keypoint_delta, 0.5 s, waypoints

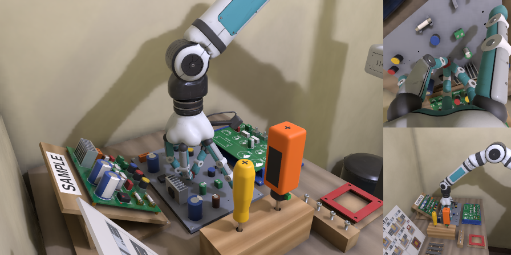R -12 390 550, 0 100 0, -78 0 -63, 6, tips 0 -11 146, 102 -33 138, 6 9 147, -6 9 146, -104 -34 137. Base. Camera 420, -1 45 89, 100 3 0

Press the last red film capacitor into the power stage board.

R528455516499499490501499513t500512492i497501502m493490493r507491493l504501503 B500500500
